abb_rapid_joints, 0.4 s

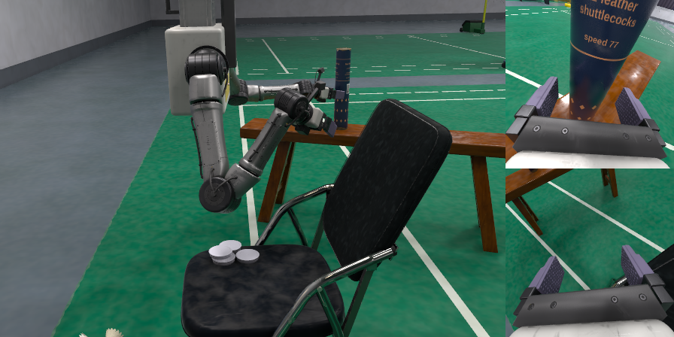R joints 3 27 15 142 71 -92 163, 378 -244 749, 50 65 -57, 79 -61 0, 94. L joints 6 55 2 81 4 -19 51, 569 681 677, 91 38 -18, 39 -92 0, 94. Torso joints 67. Base. Camera 208 -1728 1139, -2 94 -33, 100 1 -2
T_ROB_R: MoveAbsJ [3.0,27.5,15.0,142.4,70.8,-92.4,163.0], vmax, fine, tool0;
T_ROB_R: g_MoveTo 94.0;
T_ROB_L: MoveAbsJ [6.1,54.8,1.6,80.6,4.3,-18.6,51.0], vmax, fine, tool0;
T_ROB_L: g_MoveTo 94.0;
Set_torso [67.2];
Set_base [0.0,0.0,0.0];

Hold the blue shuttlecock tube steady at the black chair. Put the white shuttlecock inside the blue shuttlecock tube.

T_ROB_R: MoveAbsJ [2.8,27.3,14.9,142.4,70.5,-92.2,162.8], vmax, fine, tool0;
T_ROB_L: MoveAbsJ [-14.2,55.2,16.9,98.4,2.2,-25.0,55.6], vmax, fine, tool0;
Set_torso [68.5];
Set_base [-0.2,0.0,0.0];
